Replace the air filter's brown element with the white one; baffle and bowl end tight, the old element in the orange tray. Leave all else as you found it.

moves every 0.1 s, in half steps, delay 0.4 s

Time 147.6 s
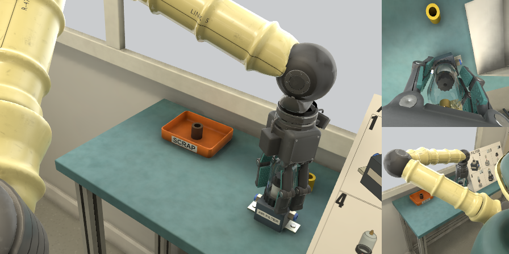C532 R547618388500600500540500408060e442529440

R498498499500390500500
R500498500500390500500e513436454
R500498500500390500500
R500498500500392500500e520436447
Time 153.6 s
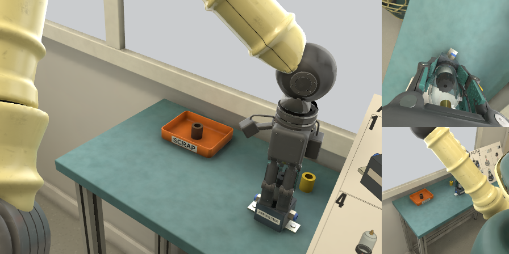C532 R547618389500600501548499587047e452489411

R497500495498606499500e483572551
R497500495498606501500
R497500495498606501500e489570545
R497500495498604501500
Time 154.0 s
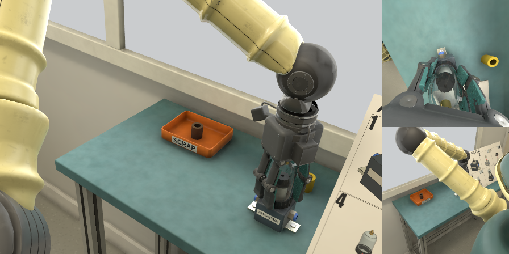C532 R547618389500600501596499528047e447503424

R497500495498592501500e492558533
R495500494498578501500
R495500494499566502500e496540522
R495500494499560502500
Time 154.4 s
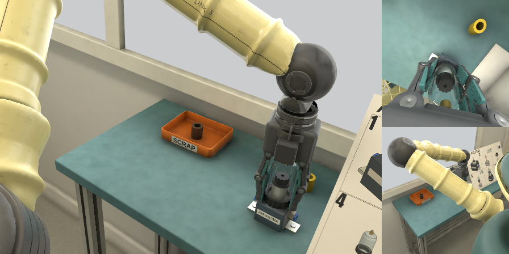C532 R547618389501600501588500453047e444517433

R495500496499554502500
R495500496499550502500e498530514
R495500496499534502500
hold
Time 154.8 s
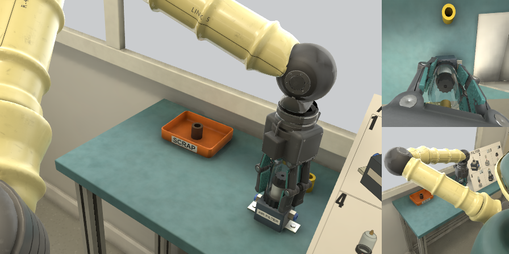C532 R547618389501600501550500413047e442527438

hold
R495500496499514502500
R495500496499528502500
R495500496499532502500
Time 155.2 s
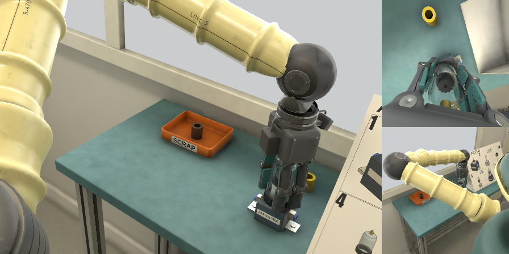C532 R547618389501600500524500403047e442532441

R495500496499530502500
R495500496499520502500
hold
hold
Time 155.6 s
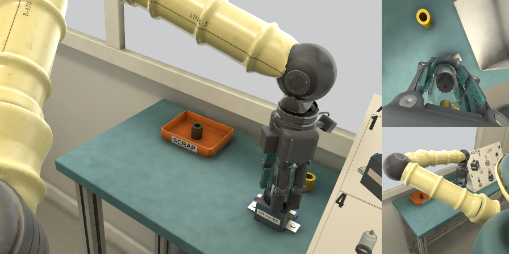C532 R547618389501600500511500401047e442533441

R495500496499514502500e502516507
R495500496499526502500
R495500496499532502500
R495500496500530500500
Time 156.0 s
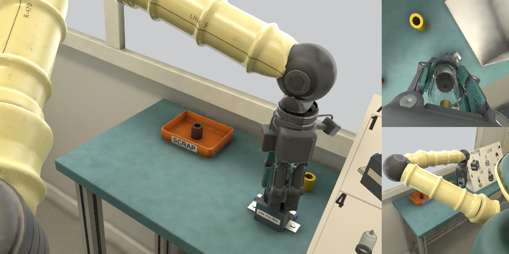C532 R547618389501600500501500400047e442534442

R495500496500520500500
hold
hold
R495500496499500502513
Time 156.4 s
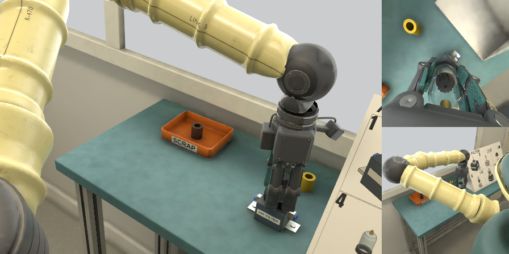C532 R547618389501600500484500401047e442537443

R495500496499490502500
R496500499500458500500e500486494
R499498502500422500500e500472487
R500498500500406500500
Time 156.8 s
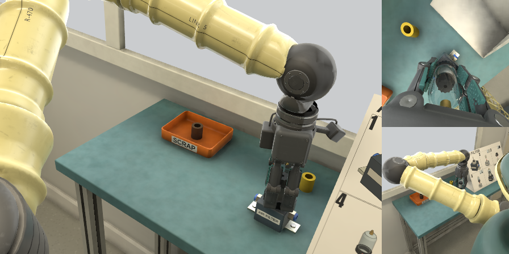C532 R547618389501600500479500402047e442538443

R501498498500404500500e504452478
R499498498500404500500e504456480
R498500501500404500500
R498500501500404500500e504448472
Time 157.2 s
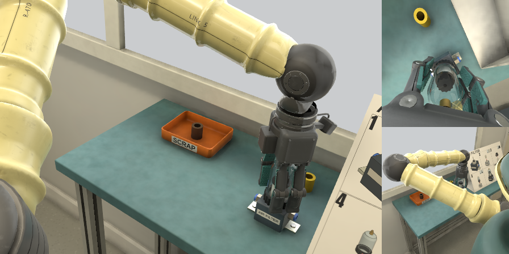C532 R547618388500600500520500402060e442534442

R501498498500410500460
R500498500500448500460e504474485
R500498500500494500460
R498500499500544500490
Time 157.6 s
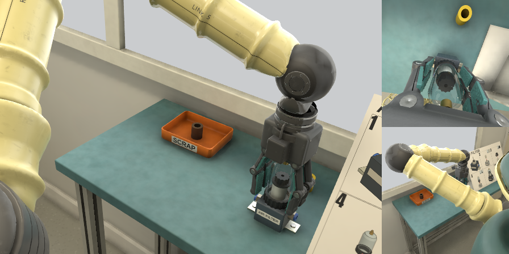C532 R547619388500600500580500441060e443523437

R498500499500582500490e492548527
R500500500500586500490
R500500500500574500500e498542522
R499500498500566500500
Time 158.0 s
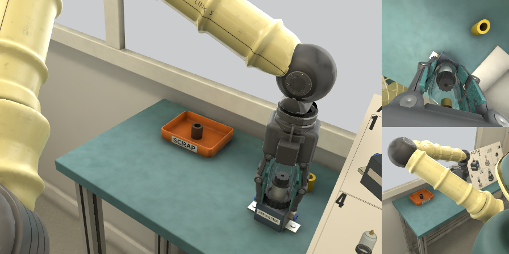C532 R547618388500600500593500463047e444517433

R497500497498560499500
R497500497498558499500e496534515
R497500497499554502500
R495500496499534502500
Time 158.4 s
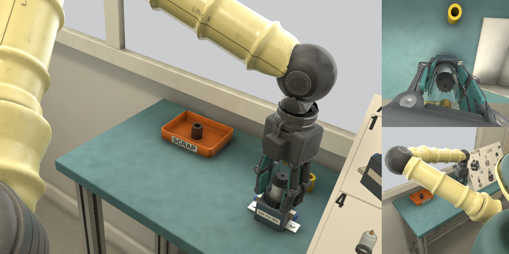C532 R547618389500600501558500419047e443526438

R497500497500514500490
R497500497500506500490
R497500497500502500490
hold
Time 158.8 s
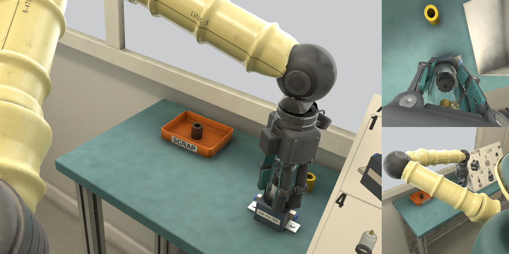C532 R547618389500600500526500403047e442531441

hold
R497500497499516502500e502516507
R497500497499528502500
R497500497498534499500
R497500497498532499500
R497500497500522500500
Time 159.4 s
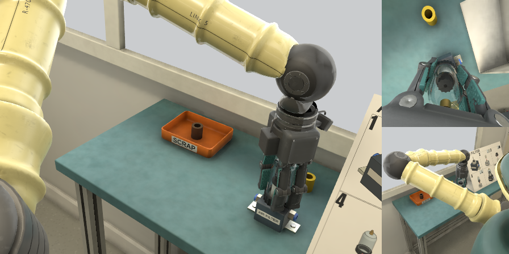C532 R547618389501600501524500403046e442531441

R497500497499514502500
hold
hold
R497500497500508500513
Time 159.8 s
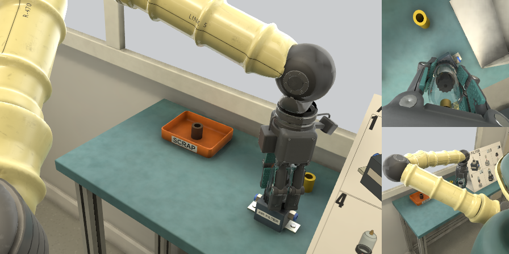C532 R547618389501600500506500400047e442535442

hold
hold
hold
R500496500500502500510
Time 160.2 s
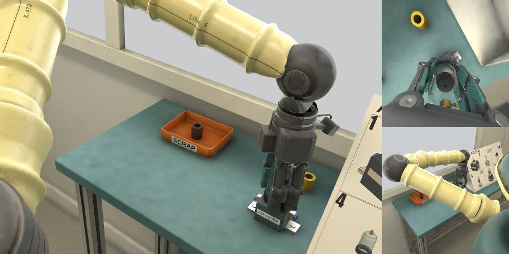C532 R547618389500600500504500400047e442535442

R500484500
R500470500e495492496
R500454500e492486493
R498442499e489476488
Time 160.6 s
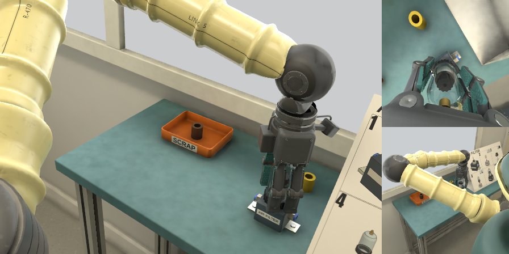C532 R547619388500600500501500400060e442535442

R500426500e486466483
R500416500e485462481
R500410500e485462479
R500410500e485464479
